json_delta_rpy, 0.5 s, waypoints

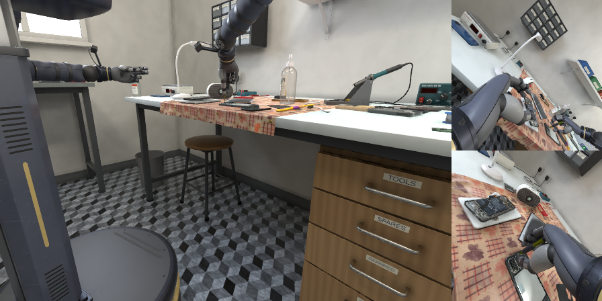R 556 -162 817, 13 7 -99, 90 42 14, 22, tips 15 28 124, 24 65 125, 6 65 125, -10 40 65, -21 39 58. L 471 229 904, 29 -96 0, -96 -29 0, 35, tips 15 -22 124, 24 -72 125, 6 -72 125, -10 -40 66, -22 -39 59. Base. Camera -283 -670 856, 82 49 -29, 52 -86 0

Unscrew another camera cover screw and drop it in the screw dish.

{"right": {"position": {"x": -0.6, "y": 1.7, "z": -4.9}, "rotation": {"roll": -0.1, "pitch": -0.2, "yaw": -47.0}, "thumb": {"thumb_x": 0.1, "thumb_y": -0.2, "thumb_z": 0.0}, "index": {"index_x": 0.0, "index_y": 0.1, "index_z": 0.0}, "middle": {"middle_x": 0.0, "middle_y": 0.2, "middle_z": 0.1}, "ring": {"ring_x": 0.0, "ring_y": 0.0, "ring_z": 0.8}, "little": {"little_x": 0.1, "little_y": 0.0, "little_z": 0.8}}, "left": {"position": {"x": 0.6, "y": -0.2, "z": -0.3}, "thumb": {"thumb_x": 0.1, "thumb_y": 0.0, "thumb_z": 0.3}, "index": {"index_x": 0.0, "index_y": 0.5, "index_z": 0.0}, "middle": {"middle_x": 0.0, "middle_y": -0.1, "middle_z": 0.0}, "ring": {"ring_x": 0.0, "ring_y": 0.1, "ring_z": 0.0}, "little": {"little_x": 0.2, "little_y": -0.5, "little_z": -0.5}}}
